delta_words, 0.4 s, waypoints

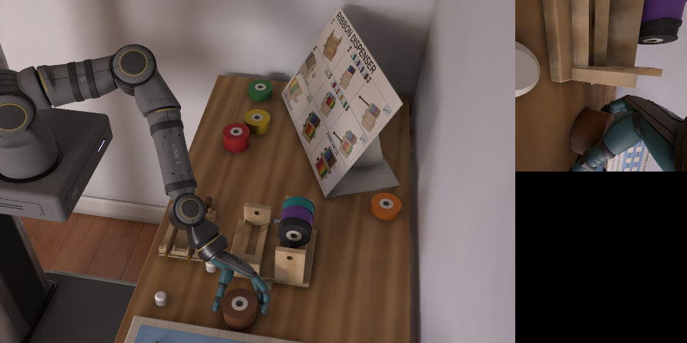R -35 1012 644, -1 71 -71, 100 0 -1, 81, tips 13 -9 104, 18 88 105, 4 88 106. Base. Camera 1024, 0 70 71, 100 0 0

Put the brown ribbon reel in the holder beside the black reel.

R down 2 tipaway 0t500501500i500500501m500501500 B500500500
